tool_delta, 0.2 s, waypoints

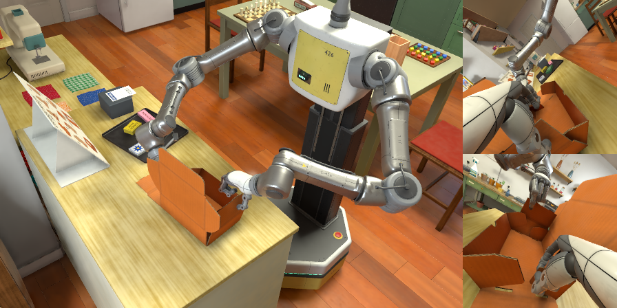R -146 1058 957, 20 96 -18, 44 -25 -86, 0, tips 19 44 122, 20 60 123, 7 49 67, -11 47 59. L 36 972 871, -29 95 6, 69 25 -68, 43, tips 12 -9 129, 16 -89 130, 7 -47 80, -11 -44 72. Camera 1096, 3 67 74, 100 -4 0

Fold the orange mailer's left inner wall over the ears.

R502495513501505501501t501515493i502487492m500500501r500499501 L511491503487504531507t499506503i500495505m500500500r500500499
